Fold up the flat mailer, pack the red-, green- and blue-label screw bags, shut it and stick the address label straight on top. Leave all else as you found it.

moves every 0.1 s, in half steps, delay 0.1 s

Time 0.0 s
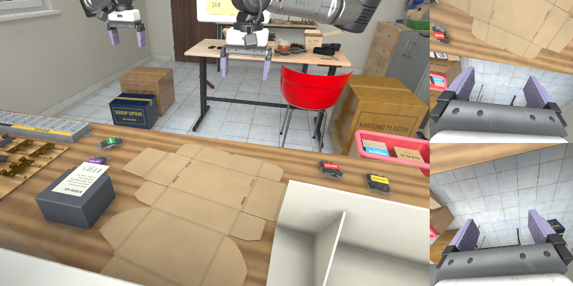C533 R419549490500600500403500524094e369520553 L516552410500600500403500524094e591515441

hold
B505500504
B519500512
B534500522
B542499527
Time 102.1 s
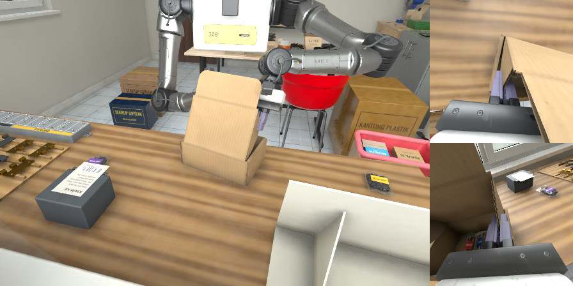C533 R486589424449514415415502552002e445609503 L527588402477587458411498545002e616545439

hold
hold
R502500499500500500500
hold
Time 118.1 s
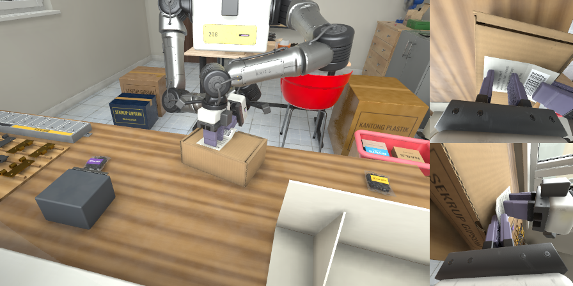C533 R504597419453539421480408466008e459605494 L496599405499600499550502586028e575537425

hold
R501498502e509504509
Re512506512
R501498502
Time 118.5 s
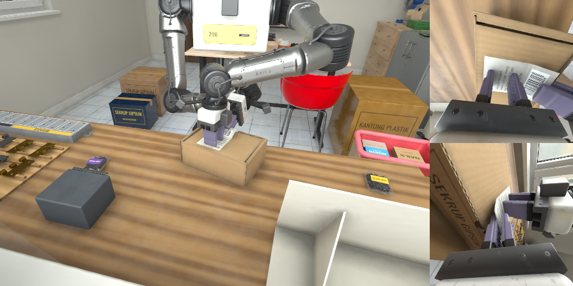C533 R505597419453539421480408466006e460606495 L496599405499600499550502586028e575537425

R502498505
R506498513e510504513
R511498526e522510530
R515496537498500501500e523514536
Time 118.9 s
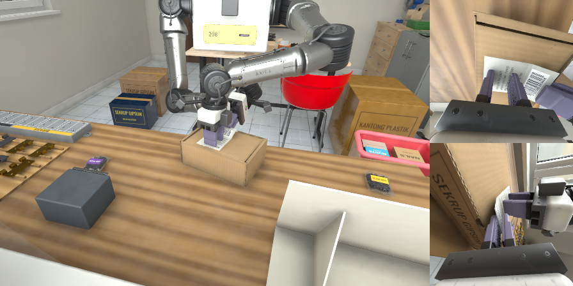C533 R505596421453539421481408466006e462607497 L496599405499600499550502586028e575537425

R502494548496500502500e510518546 L504506505
R473492552494500505500e488522560 L507494510
R446492555490500507500e459520560 L513484520
R430492553490500507500e435516551 L520484535
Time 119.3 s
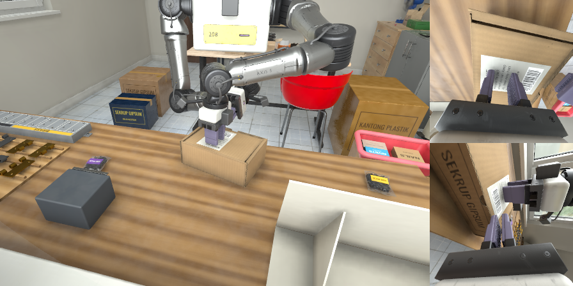C533 R503595431453535419483406469006e463611508 L498599407499600498550502586028e576537425

R419494549e422510546 L522498539
R415496545496502502500e418506543 L517512528
R412496544e415500545 L509518516
R410496543 L504522509
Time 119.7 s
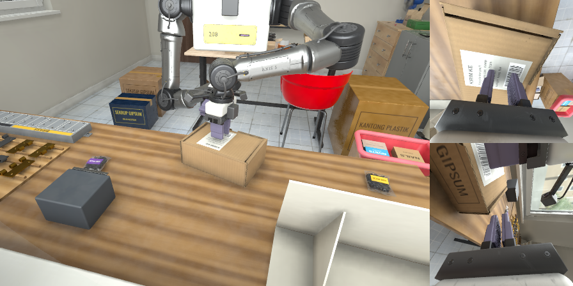C533 R486593441452531418485405474006e448613518 L502599413499600498550503586028e581536426

R409496541 L502518504
R415498540
R428498535
R452498524
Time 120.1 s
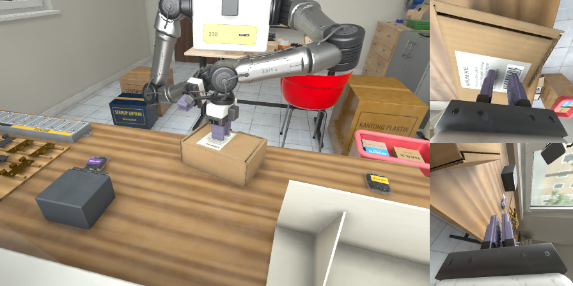C533 R467592450452530418485405474006e429611529 L502600414498600497550503586027e582537426

R473498514e467490510
Re485496500
hold
hold
